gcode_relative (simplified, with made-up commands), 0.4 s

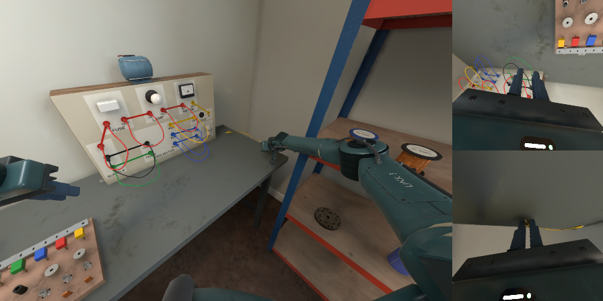R 729 -409 20, 69 -15 -71, 21 98 1, 10. L 414 271 229, 50 -15 -85, 0 98 -18, 19. Base. Head -14 35. Camera 115 -21 499, 79 -20 -57, -24 -97 0

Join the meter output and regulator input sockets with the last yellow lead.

T1 G91 G1 X-15.1 Y30.6 Z41.5 A0.0 B0.1 C-2.5 S0.2
